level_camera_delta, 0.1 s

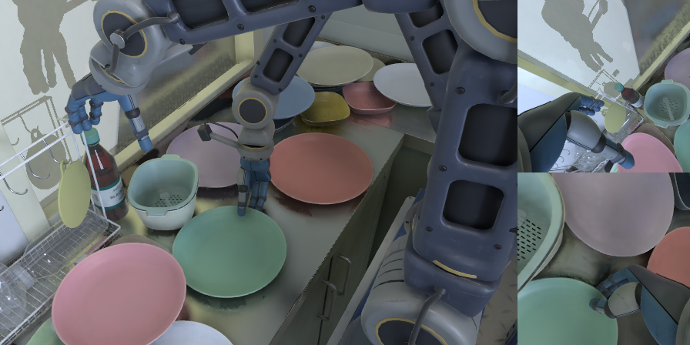R -35 634 596, -20 71 -68, 21 71 68, 7, tips 13 29 104, 18 48 106, 4 49 105, -10 49 102. L -192 369 491, 0 100 0, 85 0 -53, 81, tips 13 10 103, 18 -89 104, 3 -89 105, -11 -90 102. Camera 654, -1 67 74, 100 1 0

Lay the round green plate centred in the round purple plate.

R500504500500500500493t500504500i500494500m500495500r500494500 L500500500
